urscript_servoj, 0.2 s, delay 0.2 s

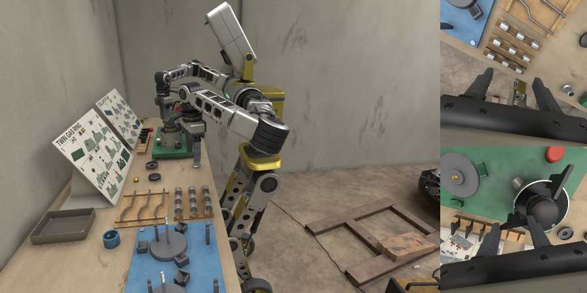R joints 113 53 -109 112 -78 85 26, 409 -224 174, 1 -1 -100, -50 87 -1, 47. L joints 92 84 -72 134 -76 104 -112, 289 310 205, 0 0 -100, 28 -96 0, 71. Torso joints 429. Base. Camera 321 1098 571, -14 -91 -40, -99 15 1
servoj([1.9808, 0.9264, -1.9062, 1.9522, -1.3580, 1.4845, 0.4576]) # right
rq_move(146) # right
servoj([1.5982, 1.4617, -1.2608, 2.3303, -1.3303, 1.8129, -1.9630]) # left
rq_move(91) # left
set_torso([0.429])
set_base([0.000, 0.000, 0.0000])

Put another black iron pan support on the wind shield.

servoj([1.9627, 0.9271, -1.9132, 1.9570, -1.3765, 1.4671, 0.4620]) # right
rq_move(169) # right
set_base([0.000, 0.000, 0.0001])
